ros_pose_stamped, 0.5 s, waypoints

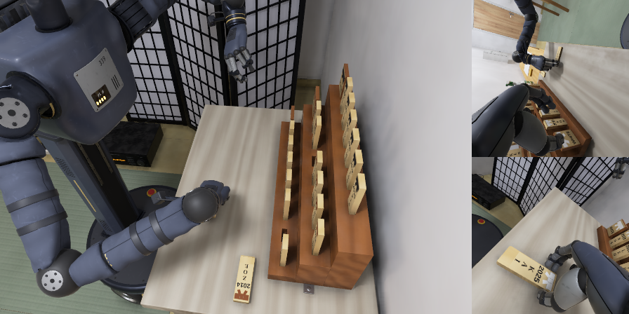R 432 -84 819, -5 1 -100, -21 98 2, 40, tips 15 19 124, 24 74 125, 6 74 126, -10 41 66, -21 39 60. L 407 303 997, 54 -6 -84, 10 99 0, 44, tips 15 -17 124, 24 -76 125, 7 -76 125, -9 -40 66, -21 -39 59. Base. Camera 708 -489 1585, -27 60 -76, 93 36 -5
right_pose: {position: {x: 0.4321, y: -0.0836, z: 0.8185}, orientation: {x: 0.107, y: -0.994, z: -0.008, w: 0.027}}
right_gripper: {position: 0.0396}
right_thumb: {thumb_x: 0.0154, thumb_y: 0.0194, thumb_z: 0.1242}
right_index: {index_x: 0.0236, index_y: 0.0742, index_z: 0.1255}
right_middle: {middle_x: 0.0062, middle_y: 0.0737, middle_z: 0.1256}
right_ring: {ring_x: -0.0098, ring_y: 0.0407, ring_z: 0.0663}
right_little: {little_x: -0.0210, little_y: 0.0389, little_z: 0.0595}
left_pose: {position: {x: 0.4074, y: 0.3033, z: 0.9974}, orientation: {x: 0.048, y: 0.959, z: -0.015, w: 0.280}}
left_gripper: {position: 0.0439}
left_thumb: {thumb_x: 0.0152, thumb_y: -0.0171, thumb_z: 0.1243}
left_index: {index_x: 0.0242, index_y: -0.0758, index_z: 0.1251}
left_middle: {middle_x: 0.0066, middle_y: -0.0763, middle_z: 0.1252}
left_ring: {ring_x: -0.0095, ring_y: -0.0404, ring_z: 0.0656}
left_little: {little_x: -0.0210, little_y: -0.0391, little_z: 0.0592}
base: {forward: 0.0000, left: 0.0000, turn_left: 0.000}

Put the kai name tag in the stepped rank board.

right_pose: {position: {x: 0.4322, y: -0.0838, z: 0.8146}, orientation: {x: 0.107, y: -0.994, z: -0.007, w: 0.027}}
right_gripper: {position: 0.0155}
right_thumb: {thumb_x: 0.0182, thumb_y: 0.0533, thumb_z: 0.1141}
right_index: {index_x: 0.0217, index_y: 0.0545, index_z: 0.1214}
right_middle: {middle_x: 0.0052, middle_y: 0.0545, middle_z: 0.1194}
right_ring: {ring_x: -0.0098, ring_y: 0.0405, ring_z: 0.0629}
right_little: {little_x: -0.0212, little_y: 0.0391, little_z: 0.0570}
left_pose: {position: {x: 0.4074, y: 0.3035, z: 0.9973}, orientation: {x: 0.048, y: 0.959, z: -0.015, w: 0.280}}
left_thumb: {thumb_x: 0.0152, thumb_y: -0.0168, thumb_z: 0.1243}
left_index: {index_x: 0.0242, index_y: -0.0762, index_z: 0.1251}
left_middle: {middle_x: 0.0066, middle_y: -0.0762, middle_z: 0.1252}
left_ring: {ring_x: -0.0095, ring_y: -0.0402, ring_z: 0.0650}
left_little: {little_x: -0.0211, little_y: -0.0395, little_z: 0.0588}
base: {forward: 0.0001, left: 0.0000, turn_left: 0.000}
